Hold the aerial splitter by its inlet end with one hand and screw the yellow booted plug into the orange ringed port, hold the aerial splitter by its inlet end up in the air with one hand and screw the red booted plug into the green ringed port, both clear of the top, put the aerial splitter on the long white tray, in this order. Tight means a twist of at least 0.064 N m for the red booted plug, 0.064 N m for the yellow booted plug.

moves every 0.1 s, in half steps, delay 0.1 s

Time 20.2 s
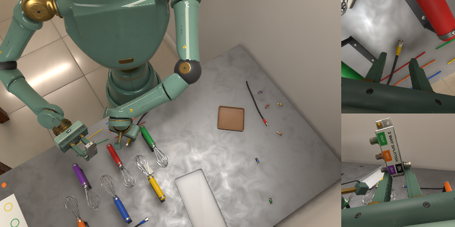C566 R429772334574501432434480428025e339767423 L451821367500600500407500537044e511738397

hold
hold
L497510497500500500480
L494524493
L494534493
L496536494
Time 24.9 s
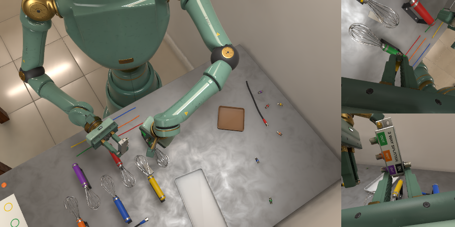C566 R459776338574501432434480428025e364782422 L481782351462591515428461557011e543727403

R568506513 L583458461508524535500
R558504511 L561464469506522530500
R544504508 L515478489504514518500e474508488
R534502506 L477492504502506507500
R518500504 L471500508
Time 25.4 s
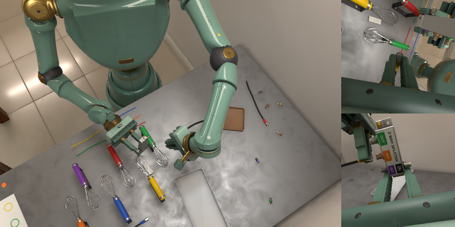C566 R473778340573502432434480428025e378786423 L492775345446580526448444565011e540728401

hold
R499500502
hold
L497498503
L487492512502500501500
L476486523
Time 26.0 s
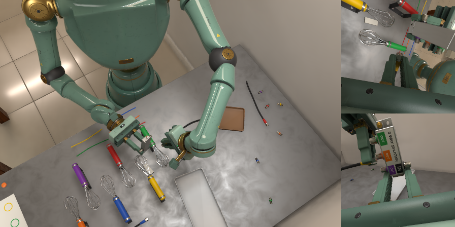C566 R474778340574502432434480428025e379786423 L490775346446580526448444565011e540728402

L469482527502500501500
L469482527504500501500
L473484520
L478488513
L484492503
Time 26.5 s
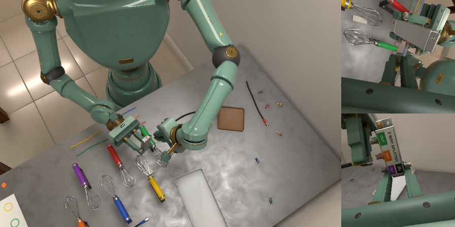C566 R474778340574502432434480428025e379786423 L482771352446579528448442563011e542728403

L487496495
L493498495
hold
hold
hold
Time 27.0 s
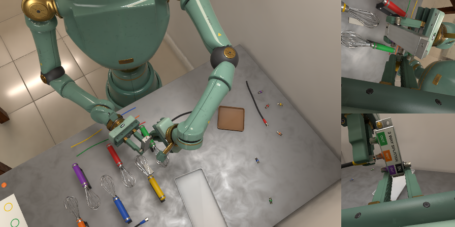C566 R474778340574502432434480428025e379786423 L480770351446579528449442563011e541728402

L500498500501500498500
L498498499
L496498499
L495498496501500498500
L495498496
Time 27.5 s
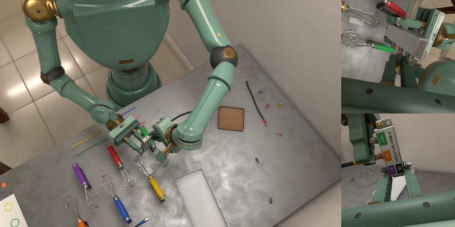C566 R474778340574502432434480428025e379786423 L480770351446579528448442563011e540727401

L495498496
hold
hold
hold
L502498505499498504500
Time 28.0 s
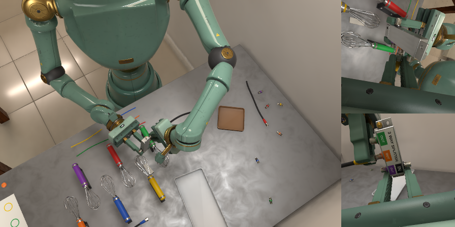C566 R473778339573502432433481428025e379786423 L480770350447580529448442563011e539727401

L505500508
L504502508
L497504503
hold
hold
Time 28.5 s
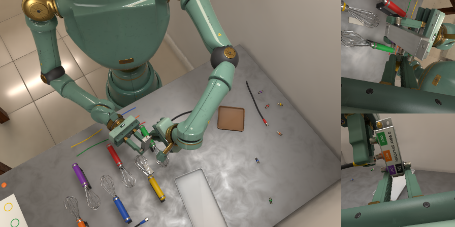C566 R474778340574502432434480428025e379786423 L480771351446579528448442563011e541728402

hold
hold
hold
L498498499
L496498499498502499500
L494498498
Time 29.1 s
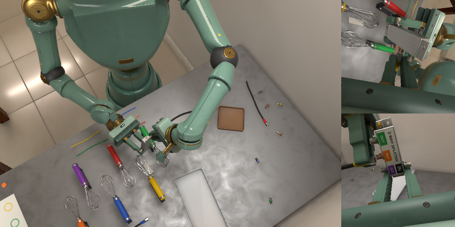C566 R474778340574502432434480428025e379786423 L480771351446579528448442563011e540728402

L494498498
hold
hold
L500498500
hold
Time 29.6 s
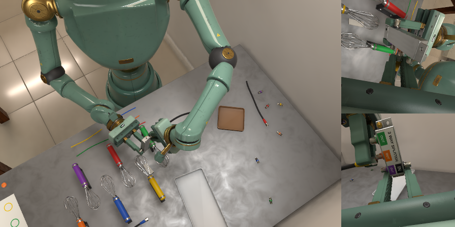C566 R474777340573502432434480428025e379786423 L479771351446579528448443564011e540728401

hold
L498498499
hold
hold
L502500505
L507500511502498501500
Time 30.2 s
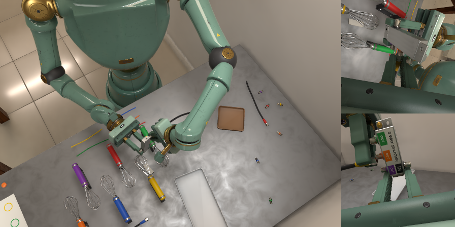C566 R474778340573502432434481428025e379786423 L479771351446579528448443564011e540728401

L508496507
L506492500
L503494497
L501498498
hold
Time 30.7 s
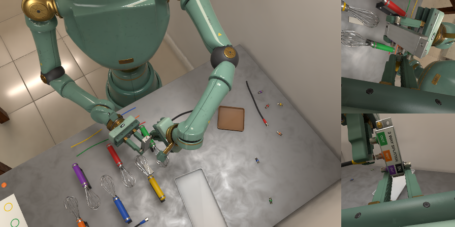C566 R474778340574502432434480428025e379786423 L480770351446579528448442563011e541727402

L500498500
hold
hold
hold
hold
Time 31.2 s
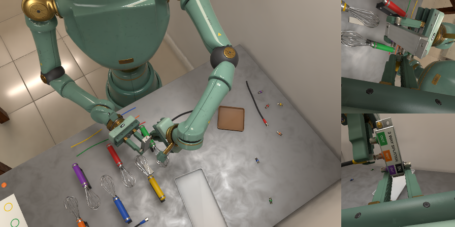C566 R474778340574502432434480428025e379786423 L480770351446579528448442563011e541727402

L499498502
hold
L499498502
hold
hold
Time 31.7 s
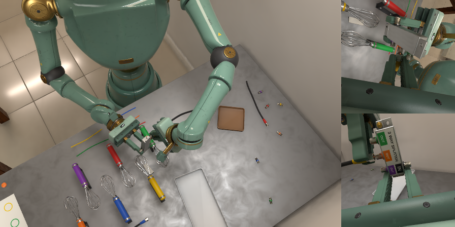C566 R474778340574502432434480428025e379786423 L480770351446579528448442563011e541727402

hold
hold
L501500498
L500500496498502499500
L497498497
L496498499
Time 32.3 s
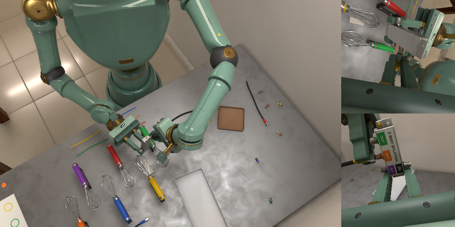C566 R474778340574502432434480428025e379786423 L480770350446579528449442563011e540727401

L498498499
hold
L500498500
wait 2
L498498499
L497498497
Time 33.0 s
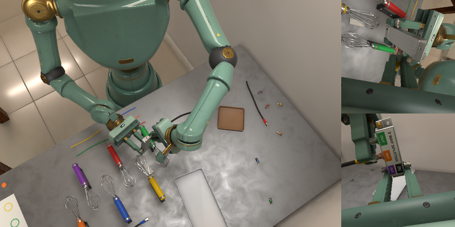C566 R474777340574501432434480428025e379786423 L480770350446579528448443564011e539727401

hold
hold
hold
L498498499483494483500
L498498499468490467500
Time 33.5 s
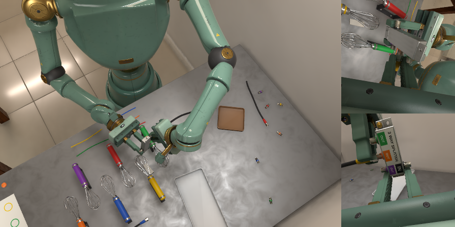C566 R474778340573502432433480428025e379786423 L480770350447580528448443564011e540726401

L500498500460488457500
L502498501460490457500
L503500499460490457500
L501500496460490459500
L501498496462490460500
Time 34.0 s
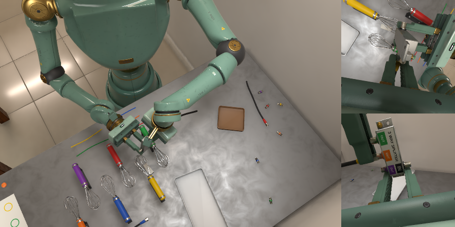C566 R474778340574501432434480428025e379786423 L480770349482598491427493568011e545718402

L503496497463490461500
L504498501477494475500
L505500504
L505500504
hold
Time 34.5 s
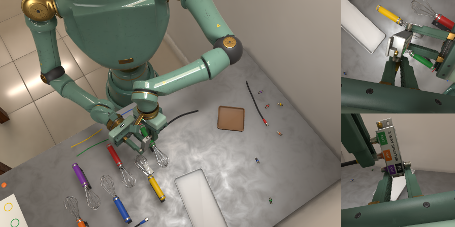C566 R474778340574501432434480428025e379786424 L481770349505595470425524562011e542714401

hold
hold
L499500502497504518515
L499498502493508542500
L499496502490512562500
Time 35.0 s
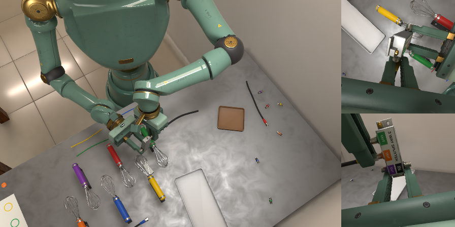C566 R474778340574502432434480428025e379786423 L480770349496595469425518563026e548718404

L499494502487512576500
L497494501486506584500
L496494500489500586500
L496494499493496587500
L499492497495492588500
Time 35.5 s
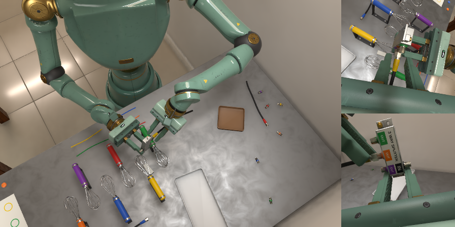C566 R474778340574502432434480428025e379786423 L480768349437567461431473567026e565739425

L499494497499484587500
L496498499505478583500
L493502502510474581500
L496504500511472573495
L497504501511476562500
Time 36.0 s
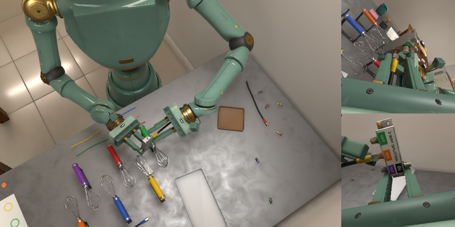C566 R474778340574502432434480428025e379786423 L479768349415512449457429555026e559764443

L499504502508482548500
L500502500505490527500
hold
L500500500
hold
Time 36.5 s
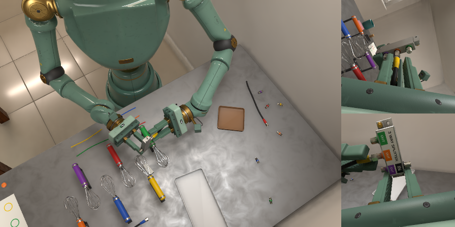C566 R474778340574502432434480428025e379786423 L479769349420492440473416547021e551773449

L499500502
hold
hold
hold
L498500493505500504496
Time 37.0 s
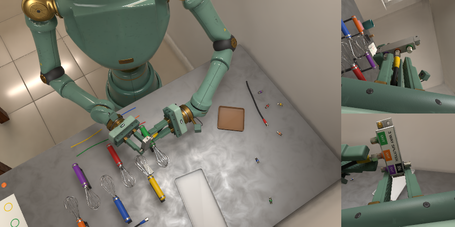C566 R474778340574502432434480428025e379786423 L479769349420492440473416547021e551774449

L496500488508500507500
L496500488506500507500
L498498495501500503491
L498498499497498497500
L500498500488496487500
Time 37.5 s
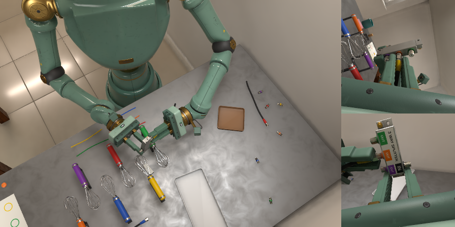C566 R474778340573502432434480428025e379786423 L479769347421491440476414544012e550774447

L498502499463490461500
L499502497437482434500
L501504498426478419500
L503502497424480418500e526478499
L503500497429482422500e514488503
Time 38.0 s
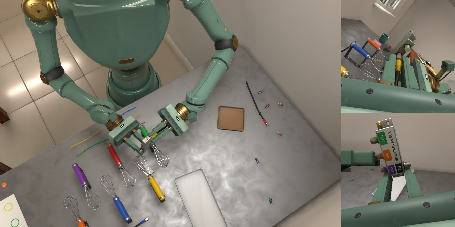C566 R474778340574502432434480428025e379786423 L479770347429501430433471568012e554771449

L501500496435482429500e481518516
L501500498435482429500
L501498498429480422500
L501498496426480419500
L501498496424480418500
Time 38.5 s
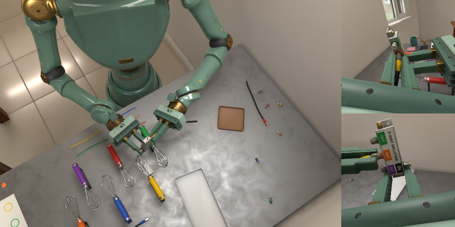C566 R474778340573502432433480428025e379786424 L480769346443498418433559545012e546778455

L501498498439484435500
L498498499470492465500
L498500499
hold
hold
L497502501532510535510
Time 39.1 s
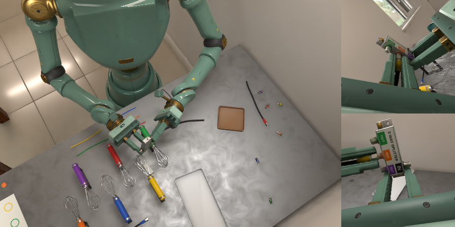C566 R474778340573501432433481428025e379786424 L480769346448491415453586520012e543781457

L497502503564518569505e522486487
L496502505579522585500
L496500505579524585500
L497502503578522583500e556452465
L499502502576520582500e525476477
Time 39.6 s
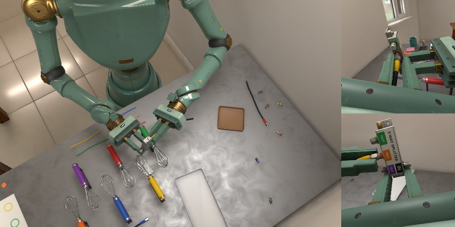C566 R474778340573502432434480428025e379786424 L479769347436501423425521562017e552773451

L497500503576522582500
L494496504575524584500
L495492502577522586500
L497494503577522584491
L499496502550514555500
